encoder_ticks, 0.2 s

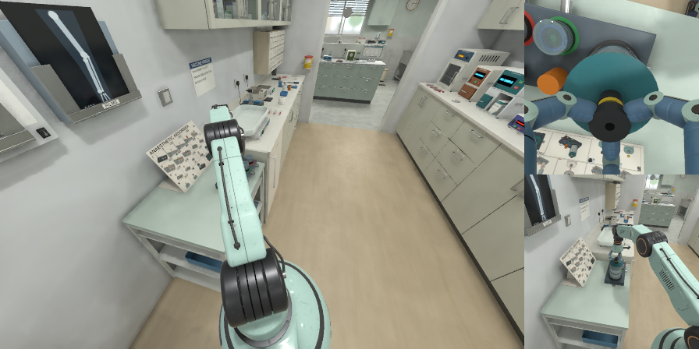R joints 75 59 46 4 73 -133, 168 -667 210, -1 -2 -100, 54 84 -3, 27, tips 0 -23 131, 19 10 131, -18 10 131. Torso joints 314. Base. Head -89 41. Camera -30 126 774, 1 -75 -66, -100 -2 0
2905,2716,2566,2090,2884,531,27,0,-23,131,19,10,131,-18,10,131,314,0,0,2048,1034,2514

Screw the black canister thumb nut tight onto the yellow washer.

2902,2731,2539,2080,2906,868,13,0,-4,119,-1,-4,115,1,-4,115,314,0,0,2048,1035,2515
